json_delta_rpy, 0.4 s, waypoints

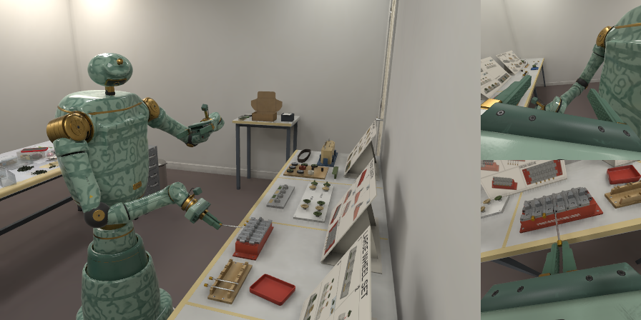R 541 -54 843, 85 0 -52, 0 -100 0, 8. L 361 107 1157, -10 -99 -7, -96 11 -25, 110. Base. Camera 1032 -1188 1469, -32 90 -28, 94 33 -1

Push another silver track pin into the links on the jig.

{"right": {"position": {"x": 11.6, "y": -0.5, "z": 0.2}, "grip": 0.00}, "left": {"position": {"x": 0.3, "y": -0.2, "z": 0.0}}}
